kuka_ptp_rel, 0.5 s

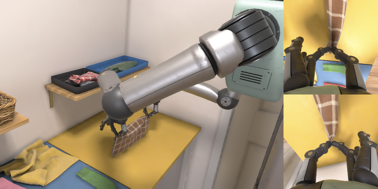R joints 8 -4 -3 94 -38 -98 48, 518 -146 931, 11 -2 -99, 99 -12 11, 0, tips 0 -7 145, 23 78 145, 0 9 146, -23 77 145. L joints 50 29 -69 83 -71 -30 127, 536 101 931, 11 -18 -98, -99 3 -11, 0, tips 0 10 144, 23 -78 145, 0 -8 146, -23 -78 145. Torso joints 941. Base. Camera -24 854 1549, 47 -79 -41, -84 -54 8

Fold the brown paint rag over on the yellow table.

R: PTP_REL {A1 -6.79, A2 5.29, A3 -5.91, A4 5.63, A5 0.96, A6 5.31, A7 5.06}
L: PTP_REL {A1 -5.74, A2 4.32, A3 -1.08, A4 8.80, A5 5.97, A6 -5.71, A7 0.54}
